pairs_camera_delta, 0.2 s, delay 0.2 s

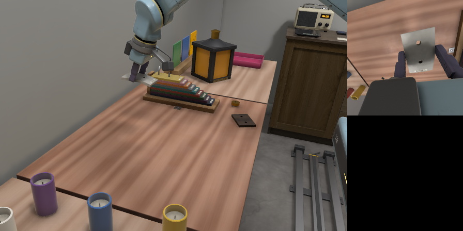R -114 -110 893, -33 79 51, 34 -41 85, 56. Base. Camera 459, 5 -90 -44

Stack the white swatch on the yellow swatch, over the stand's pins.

position x=+0 y=+0 z=+1 rotation rx=-0.1 ry=+0.0 rz=+0.0 grip=-4 | base forward=+0 left=-108 turn_left=-0.1
